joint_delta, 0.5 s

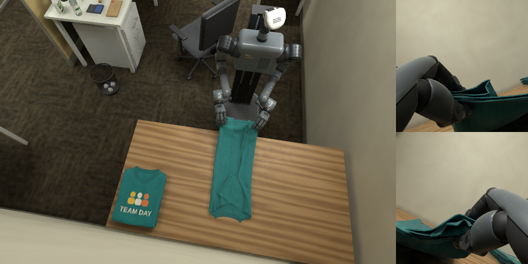R joints -30 8 -21 127 8 -5 2, 496 -152 97, 77 30 -56, 58 0 81, 0, tips 16 37 125, 24 51 125, 6 53 125, -13 48 121. L joints -27 3 -30 123 4 -3 3, 496 59 99, 74 -43 -51, -57 0 -82, 0, tips 17 -36 124, 24 -52 125, 6 -53 125, -13 -48 121. Torso joints 583. Base. Camera 1251 -209 1557, -41 -7 -91, -16 99 0

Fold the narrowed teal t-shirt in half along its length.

R561483513584437268595500t507539481i498478490m500489493r500500500 L544450505586441267562500t505464482i498521490m500511494r500500500 B500500500
